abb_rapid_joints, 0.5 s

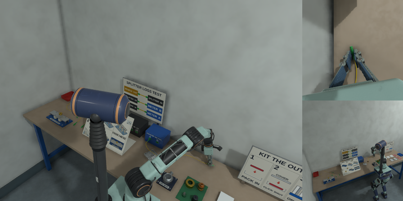R joints 27 61 22 69 -46 52 -93, 655 -242 823, 8 -29 -95, -97 -26 0, 12. Torso joints 344. Base. Camera -496 -318 1977, 74 41 -53, 52 -85 8
MoveAbsJ [27.0,60.8,22.2,68.8,-45.6,51.6,-93.0], vmax, fine, tool0;
g_MoveTo 12.1;
Set_torso [343.6];
Set_base [0.0,0.0,0.0];

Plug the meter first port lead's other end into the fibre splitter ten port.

MoveAbsJ [27.0,59.5,22.4,69.5,-45.3,52.0,-93.1], vmax, fine, tool0;
g_MoveTo 0.0;
Set_base [0.1,0.0,0.0];
